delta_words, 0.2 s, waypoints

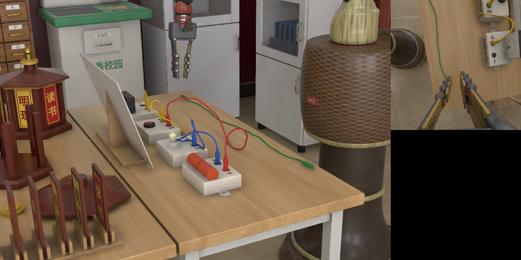R -67 509 1985, -7 98 -16, -94 -12 -33, 22. Camera 1407, -1 35 94, 100 3 0

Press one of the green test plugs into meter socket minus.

R left 10 down 42 away 18 tipaway 10 ccw 6 tipright 1
